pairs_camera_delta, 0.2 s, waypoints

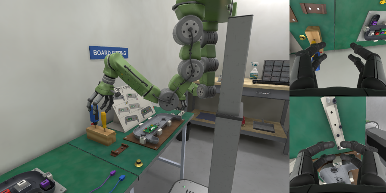R 300 117 1377, -5 98 19, 69 18 -70, 12, tips 18 -14 130, 18 14 131, -18 13 131, -18 -14 131. L -232 66 792, -37 90 25, -50 3 -87, 62, tips 18 39 147, 18 -39 147, -18 -39 147, -18 39 147. Base. Camera 519, -1 -97 -25

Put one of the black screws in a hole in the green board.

R: position x=+5 y=+9 z=+8 rotation rx=+0.0 ry=+0.4 rz=+0.1 grip=+1 thumb thumb_x=+0 thumb_y=+0 thumb_z=+0 index index_x=+0 index_y=-1 index_z=+0 middle middle_x=+0 middle_y=+0 middle_z=+0 ring ring_x=+0 ring_y=+1 ring_z=+0 | L: position x=+0 y=+0 z=+0 grip=+1 thumb thumb_x=+0 thumb_y=+0 thumb_z=+0 index index_x=+0 index_y=+0 index_z=+0 middle middle_x=+0 middle_y=+0 middle_z=+0 ring ring_x=+0 ring_y=+0 ring_z=+0 | base forward=+0 left=+0 turn_left=+0.0
